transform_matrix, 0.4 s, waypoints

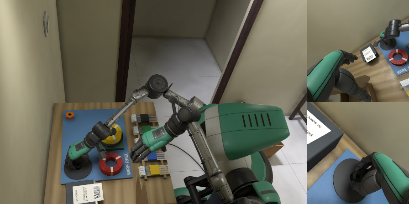R 711 -186 32, -1 0 -100, 100 5 -1, 25, tips 15 27 124, 21 67 126, 4 66 125, -12 62 122, -28 64 109. L 472 -13 318, 0 0 -100, -100 0 0, 96, tips 15 12 123, 21 -106 124, 4 -106 125, -13 -107 122, -28 -104 102. Base. Camera 741 538 1154, -29 -66 -69, -95 27 15
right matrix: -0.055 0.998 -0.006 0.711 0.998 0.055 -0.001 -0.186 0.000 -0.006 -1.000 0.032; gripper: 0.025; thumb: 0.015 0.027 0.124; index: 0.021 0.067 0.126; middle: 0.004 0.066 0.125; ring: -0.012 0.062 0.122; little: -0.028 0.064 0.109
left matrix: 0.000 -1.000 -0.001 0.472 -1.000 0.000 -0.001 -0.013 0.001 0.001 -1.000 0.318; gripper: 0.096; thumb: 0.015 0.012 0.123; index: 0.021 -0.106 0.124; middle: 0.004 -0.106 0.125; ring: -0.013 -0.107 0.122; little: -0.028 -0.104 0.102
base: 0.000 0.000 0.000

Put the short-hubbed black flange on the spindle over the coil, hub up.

right matrix: -0.055 0.998 -0.007 0.708 0.999 0.055 -0.001 -0.188 0.000 -0.007 -1.000 0.047; gripper: 0.010; thumb: 0.016 0.040 0.121; index: 0.020 0.057 0.123; middle: 0.004 0.062 0.124; ring: -0.012 0.061 0.122; little: -0.028 0.063 0.109
left matrix: 0.000 -1.000 0.000 0.473 -1.000 0.000 -0.001 -0.013 0.001 0.000 -1.000 0.318
